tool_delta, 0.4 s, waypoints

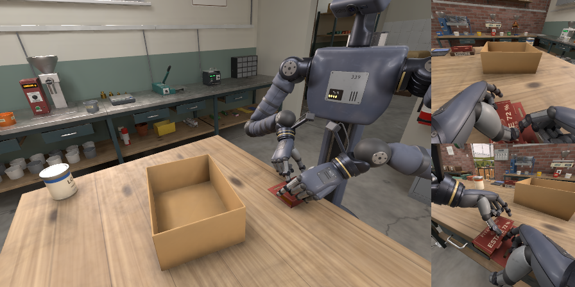R 256 421 557, 38 82 -44, -74 -2 -67, 52, tips 15 2 124, 15 93 125, 6 43 74, -10 41 66, -22 39 59. L 206 399 481, -38 78 49, 82 4 56, 52, tips 19 -1 124, 15 -92 126, 6 -44 74, -10 -41 66, -22 -39 60. Base. Camera 435, -2 45 89, 100 5 0

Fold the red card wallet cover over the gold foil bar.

R499501490495498505495t500500500i498490501m500500499r500500499l500500500 L499500504500499501499t487499499i500500500m500500500r500500500l500500500 B500500500
